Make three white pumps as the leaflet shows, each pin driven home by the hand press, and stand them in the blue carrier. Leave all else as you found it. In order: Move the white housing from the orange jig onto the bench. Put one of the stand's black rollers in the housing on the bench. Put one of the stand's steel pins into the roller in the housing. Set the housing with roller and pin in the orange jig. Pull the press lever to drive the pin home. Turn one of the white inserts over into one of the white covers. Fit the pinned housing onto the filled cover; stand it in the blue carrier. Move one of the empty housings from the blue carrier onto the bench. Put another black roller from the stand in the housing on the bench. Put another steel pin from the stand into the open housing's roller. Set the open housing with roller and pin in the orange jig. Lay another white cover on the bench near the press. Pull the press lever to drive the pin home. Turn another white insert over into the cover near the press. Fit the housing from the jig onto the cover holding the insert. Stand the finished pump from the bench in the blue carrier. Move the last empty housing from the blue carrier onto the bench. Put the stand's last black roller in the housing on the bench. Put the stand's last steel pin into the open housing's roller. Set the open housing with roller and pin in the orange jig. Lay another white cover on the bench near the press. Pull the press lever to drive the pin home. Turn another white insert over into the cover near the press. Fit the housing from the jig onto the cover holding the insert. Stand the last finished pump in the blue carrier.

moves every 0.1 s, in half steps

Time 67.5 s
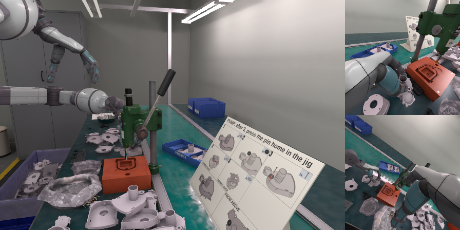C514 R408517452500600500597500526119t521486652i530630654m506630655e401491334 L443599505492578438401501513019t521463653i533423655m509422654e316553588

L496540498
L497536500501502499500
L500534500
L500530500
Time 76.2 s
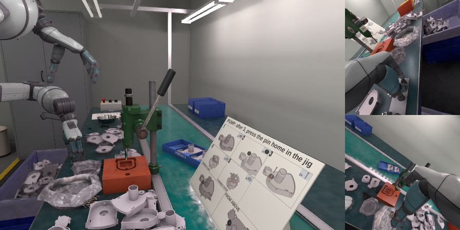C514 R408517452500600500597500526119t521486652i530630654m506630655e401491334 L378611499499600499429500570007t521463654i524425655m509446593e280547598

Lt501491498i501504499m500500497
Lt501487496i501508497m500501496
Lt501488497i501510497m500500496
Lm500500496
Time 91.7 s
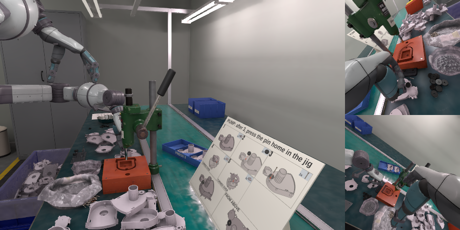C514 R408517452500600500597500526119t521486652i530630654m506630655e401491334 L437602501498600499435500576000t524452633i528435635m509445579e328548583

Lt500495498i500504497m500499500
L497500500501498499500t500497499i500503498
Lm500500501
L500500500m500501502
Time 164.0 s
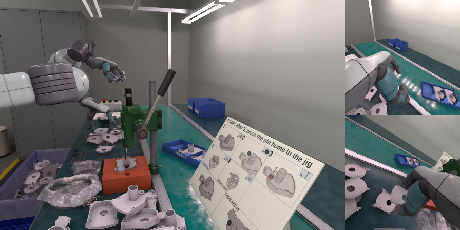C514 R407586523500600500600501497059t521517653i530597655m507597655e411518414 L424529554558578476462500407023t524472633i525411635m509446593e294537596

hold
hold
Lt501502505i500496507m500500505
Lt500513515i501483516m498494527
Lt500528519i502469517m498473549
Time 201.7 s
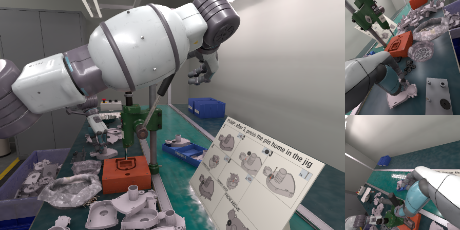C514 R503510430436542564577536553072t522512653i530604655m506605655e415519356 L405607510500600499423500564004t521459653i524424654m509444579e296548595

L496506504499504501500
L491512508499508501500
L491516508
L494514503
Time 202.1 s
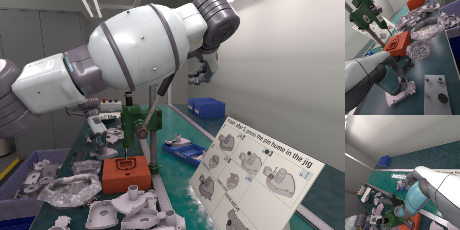C514 R503510430436542564577536553072t522512653i530604655m506605655e415519356 L404609511499600499426500567004t521459653i524424654m509444579e294548595

L499508499500502500500
hold
hold
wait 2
Lt501495499i501505499
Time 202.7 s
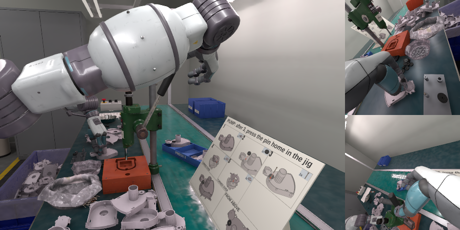C514 R503510430436542564577536553072t522512653i530604655m506605655e415519356 L404609511499600499426500568004t521459653i524424654m509444579e294549595

Lt501500500i500501500
Lt500501500i500499500
L500502500
Lt500501500i500499500
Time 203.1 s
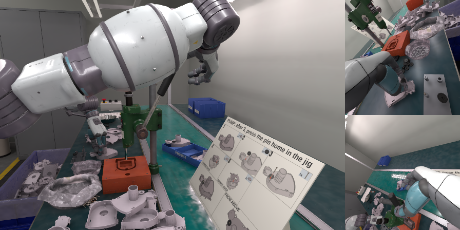C514 R503510429436542564577536553072t522512653i530604655m506605655e415519356 L404609511499600499426500568007t521461653i524423655m509444579e294549595

Li500499500
Lt500502500i500498500
hold
Lt500502500m500501503
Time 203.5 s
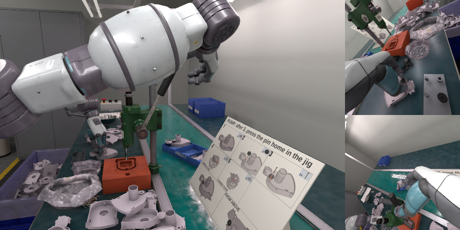C514 R503510430436542564577536553072t522512653i530604655m506605655e415519356 L404610511499600499426500568009t521462653i524421654m509444579e294549595

Lt500502500m500501505
L500494500m500501506
L500484500m500500506
L500468500t500501500i499499500m500501504
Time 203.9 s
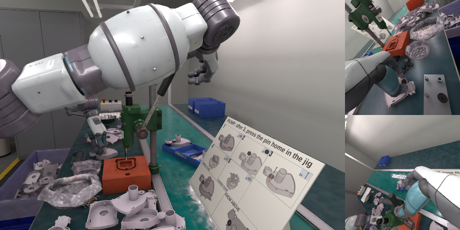C514 R503510430436542564577536553072t522512653i530604655m506605655e415519356 L404608511499600499426500568011t521464653i524420655m509446586e294548595

L500454500m500501504
L500450500m500501504e501478501
L500454500m500500503
L501466501m500499502
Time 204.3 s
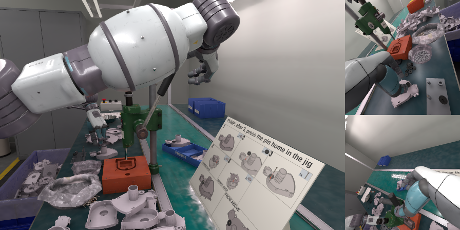C514 R503510429436542564577536553072t522512653i530604655m506605655e415519356 L404599511499600499426500568011t521465653i523419655m509447591e294545596

L500484500m500499502
hold
hold
Li500499500
Lt500506502i499492502
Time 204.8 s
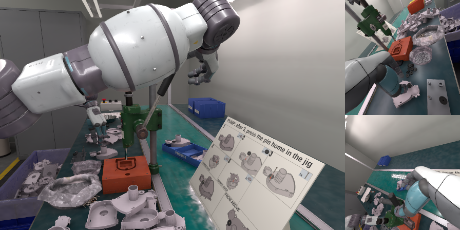C514 R503510430436542564577536553072t522512653i530604655m506605655e415519356 L404597511499600499426500568012t521465653i523418655m509446593e294544596

Lt500520503i498477503
Lt500536501i499465500
Lt501540497i500463496
Lt500529496i500475495
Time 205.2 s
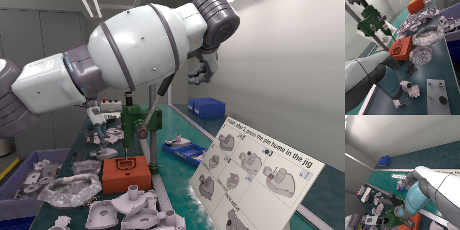C514 R503510430436542564577536553072t522512653i530604655m506605655e415519356 L404597511499600499426500568074t521505654i521376655m509446593e294544596

Lt500514497i500489497
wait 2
L497496500t500498501i500502501
L496492501t500495501i500506501
L490490501t500492501i500508500
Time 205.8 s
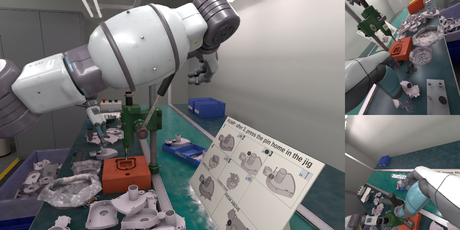C514 R503510430436542564577536553072t522512653i530604655m506605655e415519356 L403596511499600499426500568080t521512652i522377655m509446593e294544596

L487492501t500490501i500509500
L484494501t501489501i500509500
L483496502t500492500i500510500
L480498502500502500500i500510499
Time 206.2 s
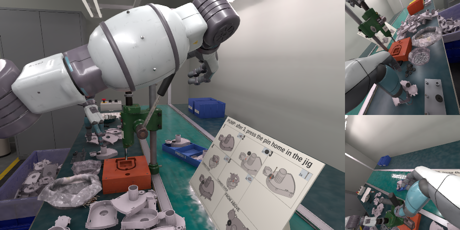C514 R503510429436542564577536553072t522512653i530604655m506605655e415519356 L400595511499600499426500568059t522498655i522390655m509446593e291544596

L479502501t500498498i500510493
L479504501t500495500i501510488
L477506502t500492500i502509484
L479506504t500491498i503509488
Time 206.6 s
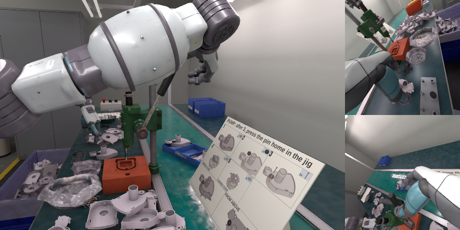C514 R503510429436542564577536553072t522512653i530604655m506605655e415519356 L396596512499600499427500568047t521493653i523405642m509446593e287544597

L477508502500502500500t501490491i502509493
L479510501t502489484i501509498
L480510502t502490483i501510500
L480512502t501491489i501510501
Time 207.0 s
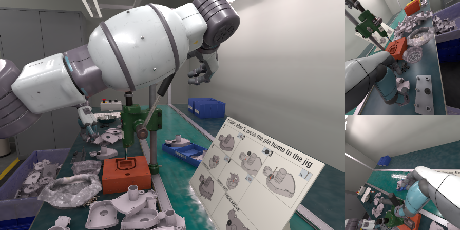C514 R503510430436542564577536553072t522512653i530604655m506605655e415519356 L392597512499600499427500569026t524478638i526417635m509446593e283544598

L480512502500502500500t500491495i500505500
L482514501t500491499i500503500
L483514502
L484514501t500493500
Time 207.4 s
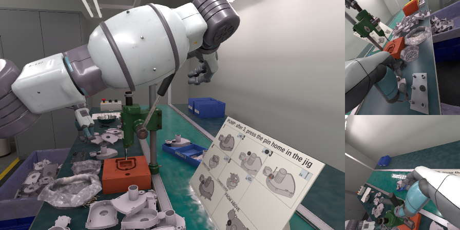C514 R503510430436542564577536553072t522512653i530604655m506605655e415519356 L388600513500600499428500569013t524467634i526423636m509446593e279544598

L484514501t500497500
L487514501t500501499i500503499m500500499
L490514501500502500500t500501500i500501500m499500500
L493512501t500497500
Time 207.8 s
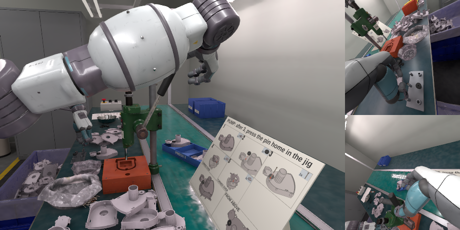C514 R503510430436542564577536553072t522512653i530604655m506605655e415519356 L385603513499600499428500570010t524465633i526425635m509446592e277544598

L494510500t500496500i500499500m500500501
L496510501t500499499i500500499
L497508500t501498499i501503499m500500499
Lt500499500i500499500m500499500
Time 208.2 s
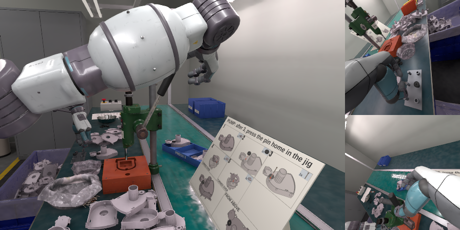C514 R503510430436542564577536553072t522512653i530604655m506605655e415519356 L384605513499600499429500570007t524462633i527424635m509446593e276545598

Lt500499500i500501500m500500501
L500500500t500498500i500498500m500500501
Li500499500
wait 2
L500512500
L499524499
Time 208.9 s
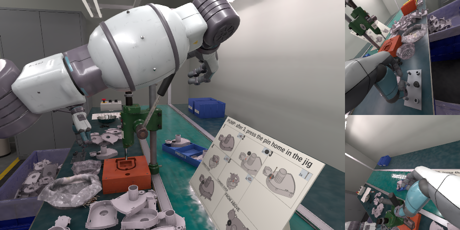C514 R503510429436542564577536553072t522512653i530604655m506605655e415519356 L384605513500600499429500570004t524460633i527424635m508446593e276545598

L497530500e500500500
L500524500
L500514500
hold
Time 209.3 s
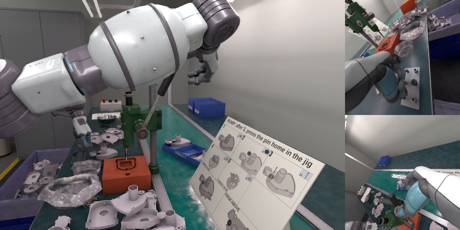C514 R503510430436542564577536553072t522512653i530604655m506605655e415519356 L384610513499600499429500570004t524460633i527424635m508446593e276545598

hold
hold
Lt500497500i500503500
Lt500496500i500504500
Lt500496500i500504500
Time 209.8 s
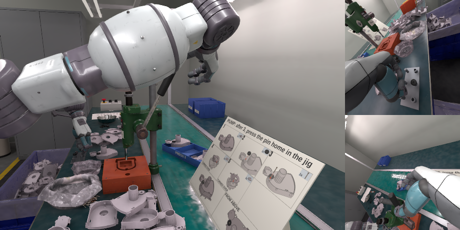C514 R503510430436542564577536553072t522512653i530604655m506605655e415519356 L384610513499600499429500570000t524457633i527427635m508446593e276545598

Lt500497500i501504500
Lt500497500i501504500
Lt500497500i501504500
Lt500497500i500504500
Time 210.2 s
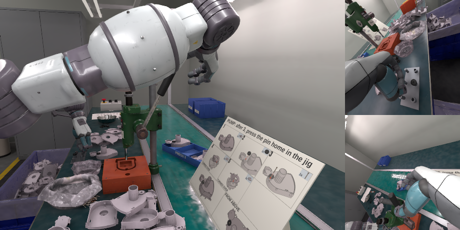C514 R503510430436542564577536553072t522512653i530604655m506605655e415519356 L384610513499600499429500570000t524454633i528431635m508446593e276545598

Lt500496500i500504500
Lt499500500
Lt500499499i500501499m500500499
L501494501t500498498i500502498m500500496
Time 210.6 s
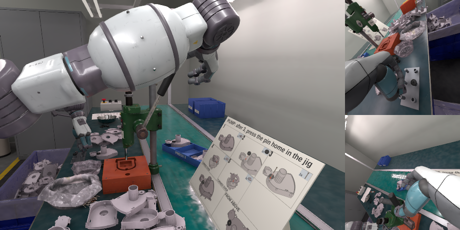C514 R503510429436542564577536553072t522512653i530604655m506605655e415519356 L384610513499600499429500570000t524452633i528434635m509446592e276545598

L501482501t501496498i501503498
L508466500500496500500m500500496
L520458498500492500500m500500496
L547456497500482500500t500498499i500502499m500500496
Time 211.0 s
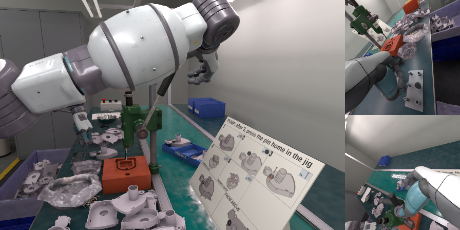C514 R503510430436542564577536553072t522512653i530604655m506605655e415519356 L387604513500600499426500567000t524451632i528434635m509445587e277544598

L579464494501470501500m500500496
L591482491501464501500m500500496
L584504493500466500500i500503499e574504488
L555514495501474499500t501497499m500499497
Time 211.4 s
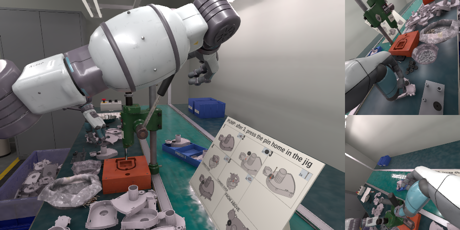C514 R504510429436542564577536553072t522512653i530604655m506605655e415519356 L403601511498600499413499549000t524451632i528434635m509445582e291545596

L526510498t501496498i501504498m500499497
Lt501495498
Lt500497499i500502499m500500498
L500500500t500498499m501500500
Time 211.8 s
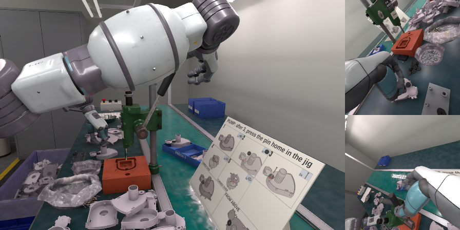C514 R503510430436542564577536553072t522512653i530604655m506605655e415519356 L405602511499600500411499546000t524451633i528434635m509444579e294546596

Lm500500501
Lm500500502
hold
hold
L497510500494502500500
